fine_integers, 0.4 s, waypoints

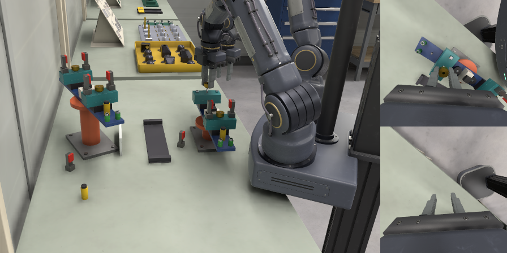R 393 -360 972, 0 0 -100, -96 27 0, 36. L 386 -125 1021, 0 0 -100, -87 50 0, 23. Base. Camera -13 1175 1536, 30 -84 -45, -93 -35 4
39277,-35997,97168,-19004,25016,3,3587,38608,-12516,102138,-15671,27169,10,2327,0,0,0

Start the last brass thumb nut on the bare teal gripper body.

39281,-36001,97164,-19008,25022,-10,3586,38635,-12504,101880,-15674,27168,11,13,5,8,-4
